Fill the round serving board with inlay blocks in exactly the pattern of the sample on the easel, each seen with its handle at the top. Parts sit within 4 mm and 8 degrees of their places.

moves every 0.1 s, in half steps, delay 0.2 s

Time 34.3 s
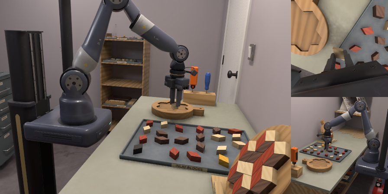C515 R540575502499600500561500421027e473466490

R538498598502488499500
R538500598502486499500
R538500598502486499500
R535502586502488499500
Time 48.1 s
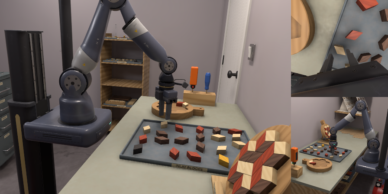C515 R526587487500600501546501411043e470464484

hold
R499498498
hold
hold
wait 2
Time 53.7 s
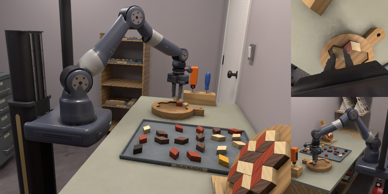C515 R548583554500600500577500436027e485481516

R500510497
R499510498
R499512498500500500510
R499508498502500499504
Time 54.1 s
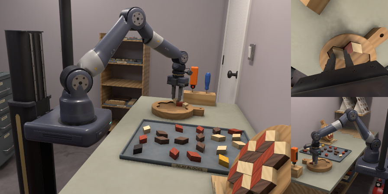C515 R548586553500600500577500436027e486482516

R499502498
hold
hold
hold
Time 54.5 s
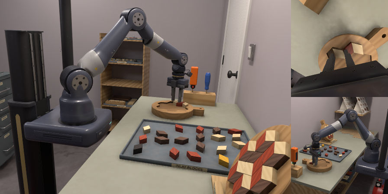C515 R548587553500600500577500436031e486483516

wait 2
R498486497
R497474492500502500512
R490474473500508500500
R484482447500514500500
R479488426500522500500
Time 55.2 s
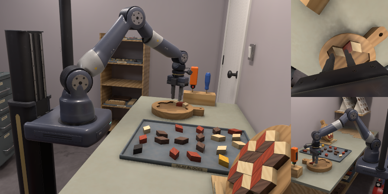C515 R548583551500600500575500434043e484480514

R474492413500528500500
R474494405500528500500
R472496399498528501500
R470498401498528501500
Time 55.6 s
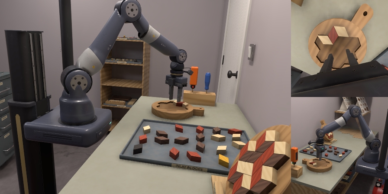C515 R543582536500600501564500423043e481474507

R472500402500528500500
R472500402500528500500
R472498402498530501500
R473498401498530501500
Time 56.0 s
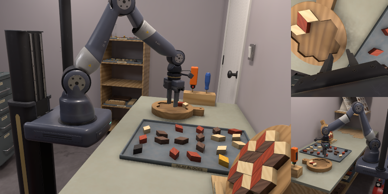C515 R537582514500600501546501411043e475468497

R473500401499528498500
R473500401499528498500
R472500402498528501500
R472504402498528501500
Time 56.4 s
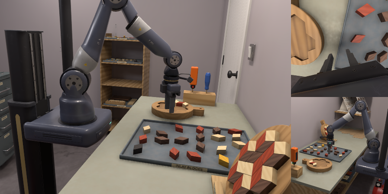C515 R531582493500600501525500403043e470464488

R473506404500528500500
R475510414500528500500
R480514428498528501500
R486520446498524501500
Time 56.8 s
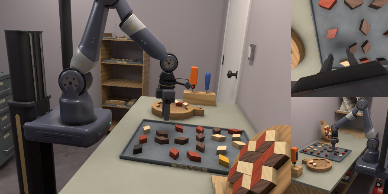C515 R525583472500600501504501400043e466462479

R490522465497520500500
R493518480497514500500
R497512492500508500500
hold
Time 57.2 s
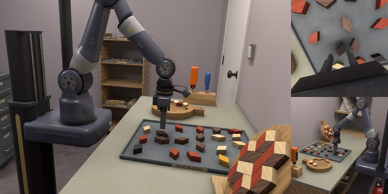C515 R522587462500600500486500401043e468464474

R499500498
hold
hold
hold
R497516500
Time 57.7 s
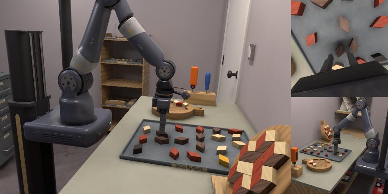C515 R522588461500600500484500401043e469464474

R496530498
R496528498
R497520500
R499510498
hold
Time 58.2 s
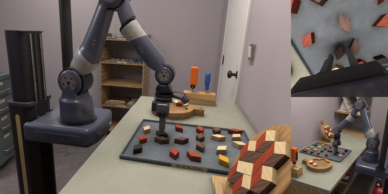C515 R521593461500600500484500401043e472466473

hold
R498498501500500500460
R498500501500500500460
R500500500500500500460
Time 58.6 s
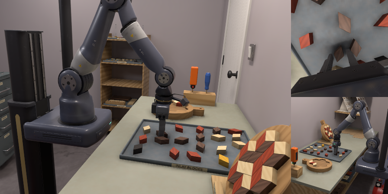C515 R521594461500600500484500401043e473466472

hold
hold
hold
hold
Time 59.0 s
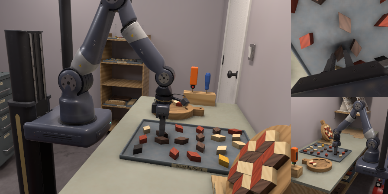C515 R521594461500600500484500401027e473466472

hold
R497484500
R498468501
R499452506
R504444516
R517446544
R528458573
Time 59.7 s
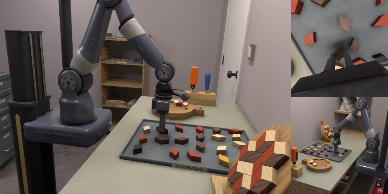C515 R521587462500600500484500401027e466463475

R534474591
R535486600
R537494599
R537498599
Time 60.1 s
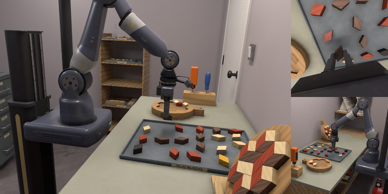C515 R527579476500600500484499401027e465462480

R538500601
R539500602
R539500602
R537500599502502499500
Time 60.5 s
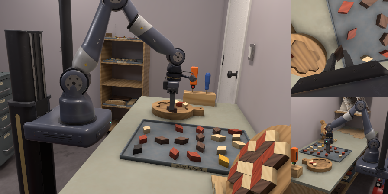C515 R537578501500600500484499401027e473466491

R536500602
R537500599
R532502585
R525504573
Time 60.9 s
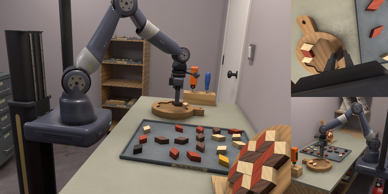C515 R546579523500600499483499401027e480472501

R520504559
R516506543
R510506525
R504506512
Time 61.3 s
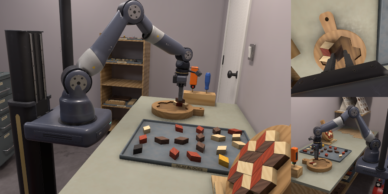C515 R551580537500600500483500401027e484477507

hold
hold
hold
hold
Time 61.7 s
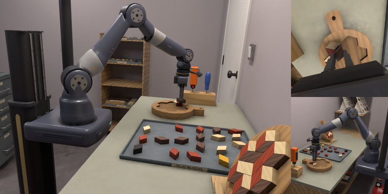C515 R553581541500600500483500401027e486479509

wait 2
R497502500
R497508500
R497514500
R497516500
R498514501
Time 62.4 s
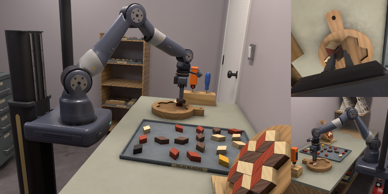C515 R553582541500600500483500401027e486479510

R501510502
R501508502
R500510500500500500510
R497508500500500500504
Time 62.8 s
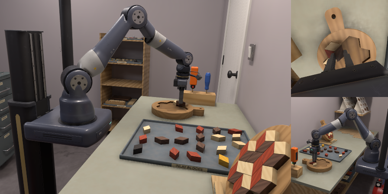C515 R553586542500600500483500401027e488481511

hold
hold
hold
hold
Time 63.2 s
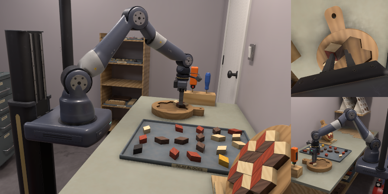C515 R553587542500600500483500401031e488482511

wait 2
R498486497
R495474494500500500512
R484474474500494500500
R469480453500486500500
R458488434500480500500
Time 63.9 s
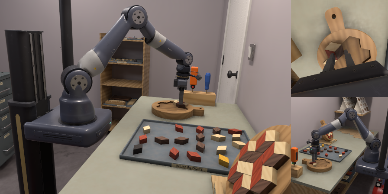C515 R552584541500600500484500401038e486479509

R450492423500476500500
R446496418500474500500
R444496415500474500500
R442498413500474500500
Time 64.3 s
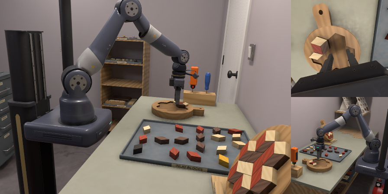C515 R544582529500600500497500400043e480473503

R444498415500474500500
R442500413498474501500
R444500412498474501500
R445500414500474500500
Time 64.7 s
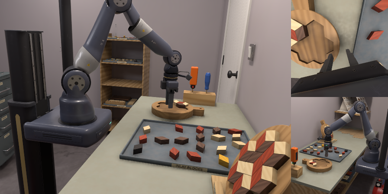C515 R532581511500600501517501401043e471465494

R442500413499474498500
R442504413497474500500
R445506417498474501500
R451510425498472501500
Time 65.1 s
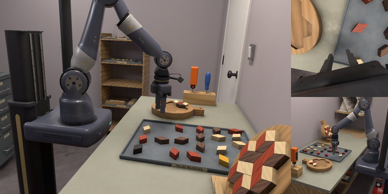C515 R518582490501600501539500408043e460460484

R459514436500474500500
R471518452500478500500
R479520468497480500500
R490518483497486500500
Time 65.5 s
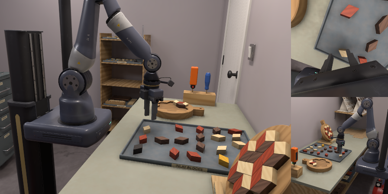C515 R509584476500600501554501416043e456459480

R494514492498492501500
hold
hold
hold
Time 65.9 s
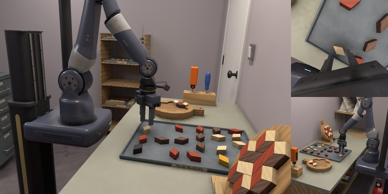C515 R506588471500600500563500422043e458459479

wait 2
R500514500
R501530502
R501530502
R498520501
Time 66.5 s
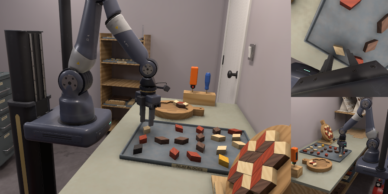C515 R506589471500600500563500423043e459460478

R497508500
R499502498
hold
R500500500500500500460
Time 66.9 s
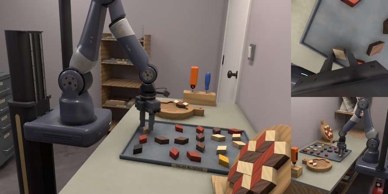C515 R506594472500600500563500423043e464462478

R500500500500500500460
R499498498500500500460
R499498498
hold
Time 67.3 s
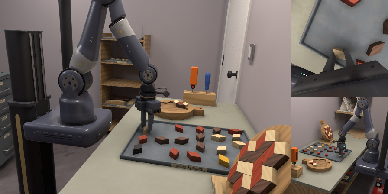C515 R506594472500600500563500423028e464462478

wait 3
R500486500
R500468500
R502450506502498499500
R511442515502496499500
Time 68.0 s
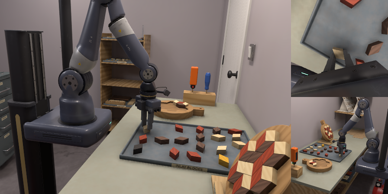C515 R506591472500600500563500422027e461460478

R531446537500494500500
R553456560500494500500
R568474577500492500500
R571488582501492502500
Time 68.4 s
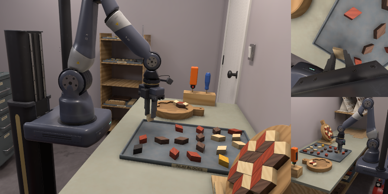C515 R513579480500600500566500425027e455458482

R574496585501494502500
R572498586502494499500
R572500586502494499500
R572500583502494499500
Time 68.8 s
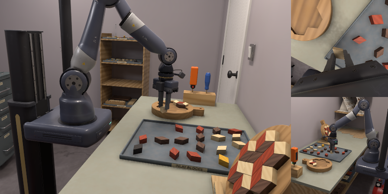C515 R529578498500600499570500429027e466463488

R572500583502492499500
R570500580502492499500
R563502573502494499500
R554504562502494499500
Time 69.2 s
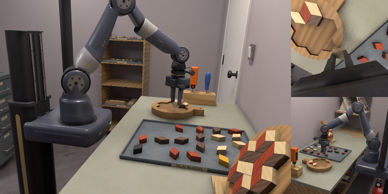C515 R544578514500600499573500432027e476468495

R541506547502494499500
R531506537502496499500
R518506522502498499500
R509504509500498500500
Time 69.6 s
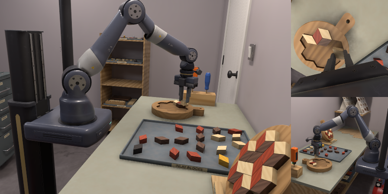C515 R555579527499600500576500435027e485476502

R501502502
hold
hold
hold
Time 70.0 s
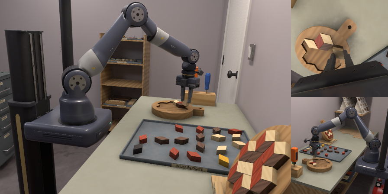C515 R557581529500600500577500436027e488479504

hold
hold
hold
R498498497
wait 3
R499502498
R499508498
R497514500
R496516498
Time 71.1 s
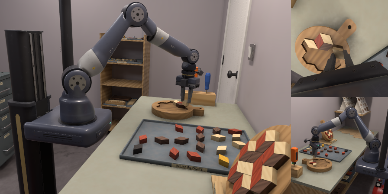C515 R557581529500600500577500436027e488479504

R499514498
R499510498
R499514498
R497520500500500500510
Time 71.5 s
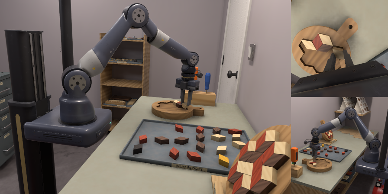C515 R557584529500600500577500436027e489480505

R499514498500500500504
R499504498
hold
hold
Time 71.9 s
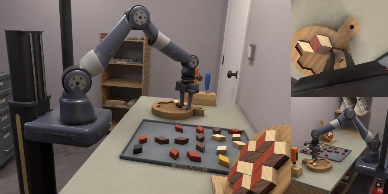C515 R557588529499600500577500436031e491482505

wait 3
R498484497
R495472494502500499512
R482470476502502499500
R469478453500504500500
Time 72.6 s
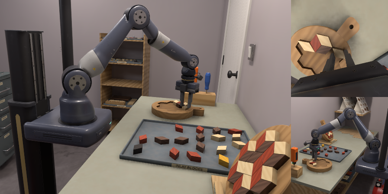C515 R557585529500600500577500436032e489480504

R456484436500506500500
R448490424500506500500
R444494415500508500500
R442498413500508500500
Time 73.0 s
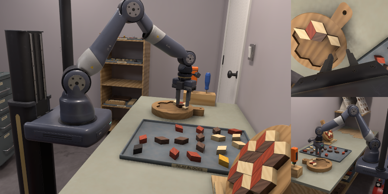C515 R550582519500600501575500433043e484475500

R441498412498508501500
R442498413498506501500
R441498412498506501500
R442500413500508500500
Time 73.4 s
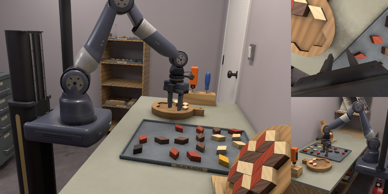C515 R537582500500600500571500429043e475467491

R441500414500508500500
R441500412497508500500
R442500413497506500500
R444500415498506501500
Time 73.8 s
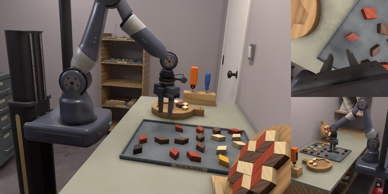C515 R523582479500600500566500425043e464461481

R442502413500508500500
R444506415500508500500
R451510425498506501500
R459514436498506501500
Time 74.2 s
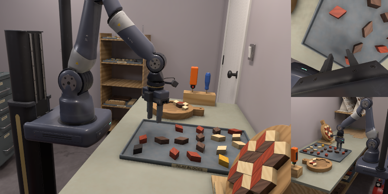C515 R511582463501600501563500422043e458459477

R468518452498506501500
R478520466498506501500
R489518481
R494512492
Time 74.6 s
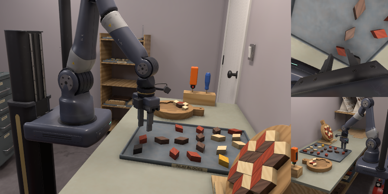C515 R503586450500600501558501419043e456460471

R499506498500502500500
hold
hold
hold
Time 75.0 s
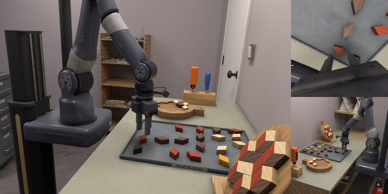C515 R502588449500600501558501418043e457460470

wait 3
R500500500
hold
hold
R498516501
R497530500
R497530500500502500500
R499520498
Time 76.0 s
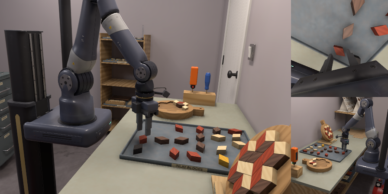C515 R502590449500600501558501418043e460461468

R500510500
hold
hold
R499500498500500500460
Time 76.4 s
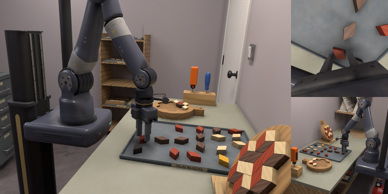C515 R502594449500600501557501418043e463462467

R499500498500500500460
R500500500500500500460
R498498501500500500467
hold
